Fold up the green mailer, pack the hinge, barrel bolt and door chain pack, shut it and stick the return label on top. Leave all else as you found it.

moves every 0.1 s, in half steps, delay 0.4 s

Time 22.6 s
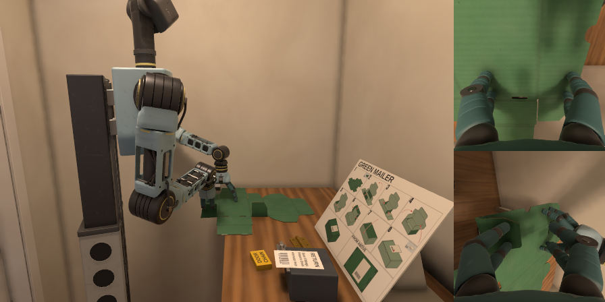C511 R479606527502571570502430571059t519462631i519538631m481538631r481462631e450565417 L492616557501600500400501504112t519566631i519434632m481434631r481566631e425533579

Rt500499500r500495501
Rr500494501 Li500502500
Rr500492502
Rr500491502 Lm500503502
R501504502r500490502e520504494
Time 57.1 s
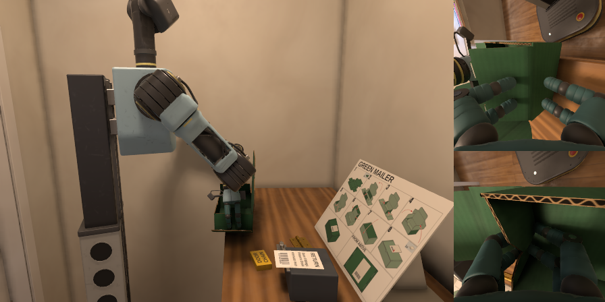C511 R504614482504593462506537593000t518498626i519513629m481503624r481489627e503547428 L506602531494571430506570571035t519527611i519475610m481474610r481527611e441530578

L497528495566502502500i500499500e552502480
Ri500499500 L498522497547502502500i500500501e543504481
L499512498527500501500i500500501m500498501
Ri500498500 Li500501500
Rt500511492i500497500 Li500500499
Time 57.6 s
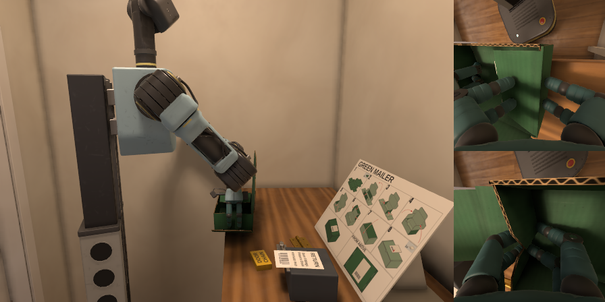C511 R504614482499593463504537593001t518500626i519517631m481503624r481489627e503547427 L505608529494595471508530595038t519527611i519473611m481473611r481527611e447528578

hold
hold
L496510501503502505500i500503498m500499500
L491514504507502510500
L487518506510502515500i500503498m500501500
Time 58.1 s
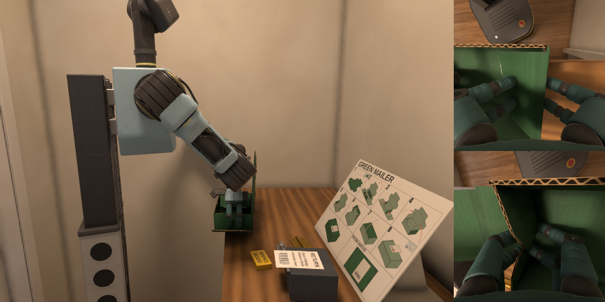C511 R504614482499593463504537593001t518500625i519517630m481503624r481489627e503547427 L505610529494599486508514599038t519527611i519473611m481473612r481527611e450528577

L487520509513502516500i500504499m500500501
L487520509513502516500i500505500
L486518512513502516500i500505500
L488518510512502514500t500497499i500504498m500505498r500495498
L488518510512500514500m500506497
L487518509512502514500t500497498r500495498
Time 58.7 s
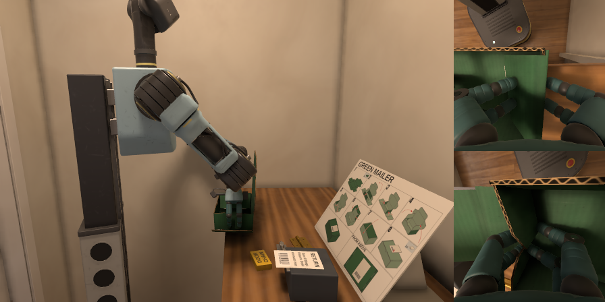C511 R505614482499593463504537593001t518500625i519518630m481503624r481489627e503547427 L504613530486599492508509599034t519527611i519477609m481473611r481527612e453530574

L487516509509502513500t500498498i500502499r500497498
L492510506507502510500t500497498i500504500m500503498r500497498
L495504503t500496497i500507499m500505497r500495497
Lt500496498i500507499m500505497
L498498501t500497498i500507498m500505497r500495497
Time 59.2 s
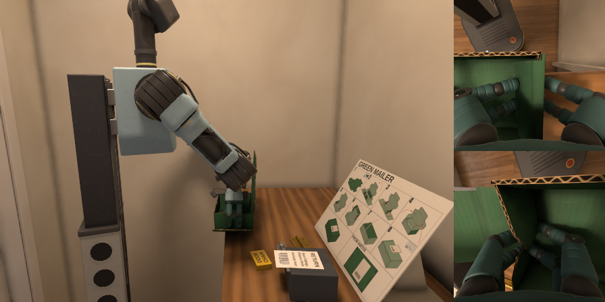C511 R505614482499593463504537593001t518501625i519518631m481503624r481489627e503547428 L501616533476597500509502600027t519524610i519481607m481477609r481522610e457532571

Lt500498499i500506498m500505498r500495497
L498496501t500498499i500506498r500494497
Lt500497498i500507497r500493496
L500494500m500504498
L499494498t500496498i500508496m500505497r500492495
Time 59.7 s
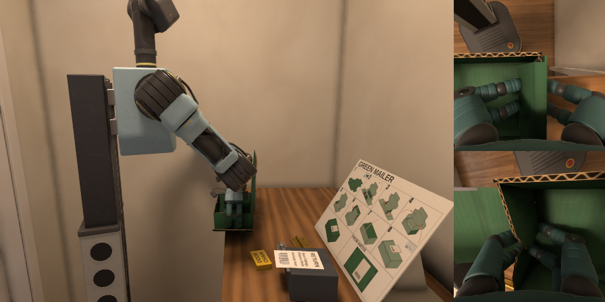C511 R505614482499593463505537593001t518501625i519519631m481503624r481489627e503547428 L500617533472596502509500600019t519520607i519485607m481481607r481520608e458532570

L499494498
Li500509495m500506497r500491495
L499496498t500496497m500506496r500490494
L499496498t500495497i500510494m500507496
L499494498r500489493
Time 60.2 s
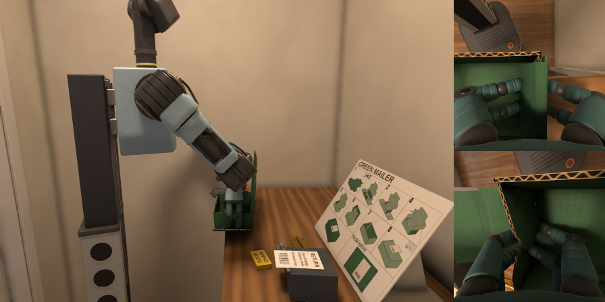C511 R505614482499593463504537593001t518501625i519519631m481503624r481489627e503547428 L500617533472596502509500600018t519519607i519485607m481483607r481520608e457532570

Li500511493
Lt500495496m500507495r500488492
Lt500494496i500512492m500508495
Lr500488491
Lt500494496
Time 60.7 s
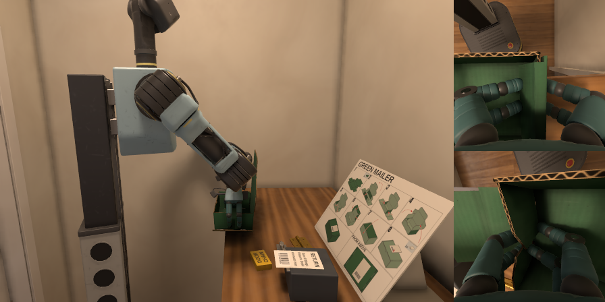C511 R505614482499593463504537593001t518501625i519519631m481503624r481489627e503547427 L500616533472596502509500600016t519519607i519486607m481484607r481519608e457531571

Li500510493r500488492
Li500510493r500488492
Lt500495496m500504498
Lt500495495i500510492r500488491
Lt500494495r500488491
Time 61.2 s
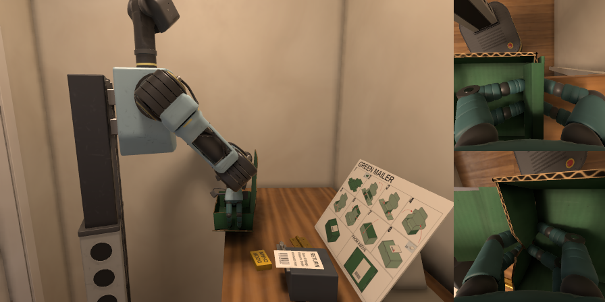C511 R505614482499593463504537593001t518501625i519518631m481503624r481489627e503547427 L500616534472596502509500600011t519516607i519490605m481488605r481517607e457531571

Lt500494494r500488490
L498496494i500509493m500502499r500488491
Li500509492m500502499
Lt500490493i500515490m500510493r500484489
Lm500510493
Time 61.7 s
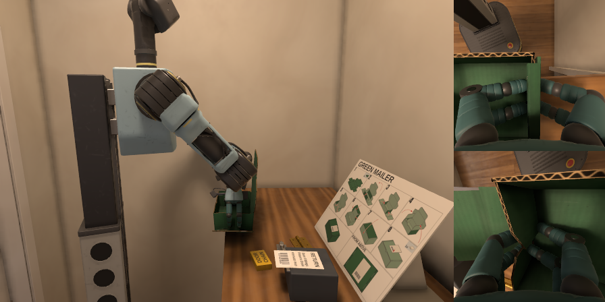C511 R505614482499593463504537593001t518501625i519518630m481503624r481489627e504547427 L500616534472596502508500600006t519514606i519492604m481491603r481515606e457531571

Lr500484489
hold
hold
Rt500506496m500496498r500509496 L499506496t500492494i500513490m500507494r500485490
Ri500498500 L498514494t500494496i500510494m500504497r500489494
L498520494t500496498i500507496m500501499r500492496
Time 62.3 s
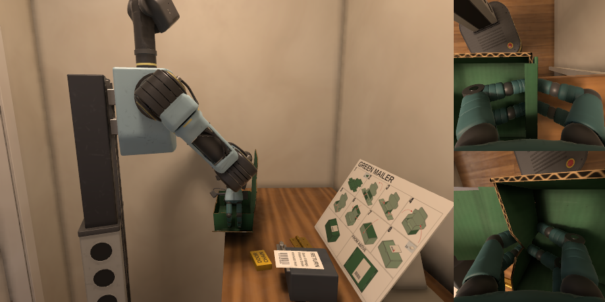C511 R504614482499593463504537593001t518501625i519518630m481503624r481489627e503547427 L500616534472596502508500600003t519512606i519493605m481494603r481513606e457531571

Rr500509496 L498520494t500497499i500505498m500500499r500494498
L499518496t500498499i500504498m500499500r500495498
Rm500497499r500505498 L498520497t500499499i500503499m500499500r500496499
R502504499 L497520495t500499500i500503500m500497503r500497499
L497522495t500500501
L497518495i500502501r500498500
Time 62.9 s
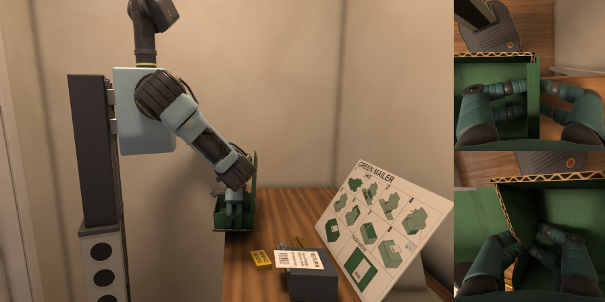C511 R504614482499593463505537593002t518500625i519518631m481503624r481489627e503547428 L500618534472596502508500600004t519513607i519493606m481493604r481513607e457532570

L497518495m500498501
hold
Rt500505497i500499500m500498499r500503499
hold
hold
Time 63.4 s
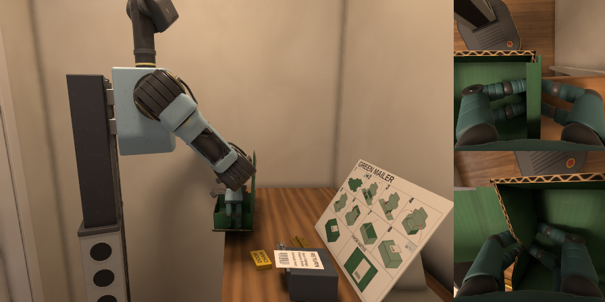C511 R504614482499593463505537593002t518500625i519518630m481504624r481489628e503547428 L500619534473596502508500600005t519514607i519492606m481490606r481514607e457533569

Rr500504498
Lr500498500
Rt500503498m500499499r500502499 L496512498502500503500r500497499
Rt500499500i500500501m500500501r500500501 L496510501505502504500
Rt500498500i500502500m500502500r500498500 L495506503507502503500
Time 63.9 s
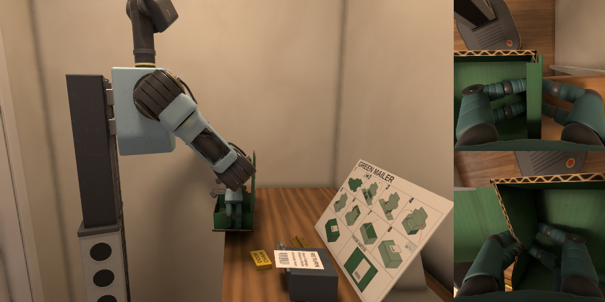C511 R504614482499593463505537593002t518500625i519518630m481504624r481488628e503547428 L500620534474597502509500600005t519514607i519492607m481488606r481514607e457533569

Rt500496500i500505500m500504501r500496500 L496502505508504504500
R501488494t500484502i500513500m500514503r500488501 L496502505
R501462490t500474504i500520501m500520505r500484502e518488488 L498502504505502504500
R497436485509502499500t500478504i500518501m500518505r500489502e537478466 Li500504498
R492420477523504499500t500487503i500505501m500513504r500493502e554466433
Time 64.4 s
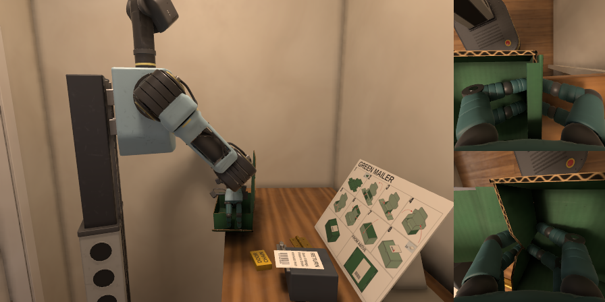C511 R504614482499593463505537593004t518497626i519518630m481504624r481486629e503547428 L500620534475597505509498600006t519514607i519492607m481488606r481514607e458533569

R486416468538506499500i500496501m500508503e554466404
R482418462546506501500m500505501e540474387 Lr500499500
R477428458547506505500i500495500e521482380
R473442456543506510500m500502500
R471456452540506514500
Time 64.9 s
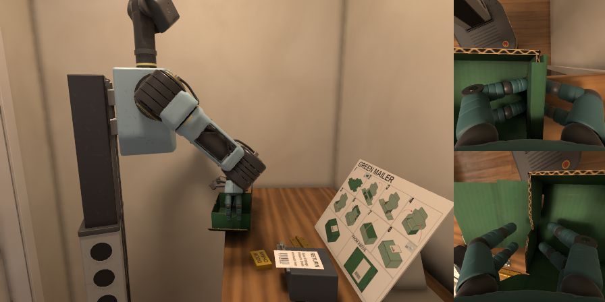C511 R504602479499596474506526596046t518472631i519534631m481526630r481472631e511543418 L501619535474596507510496599006t519514608i519492607m481488606r481513607e458533569

R467466450540504517500 Lr500498499
R471476457533502517500
hold
R492496488
hold
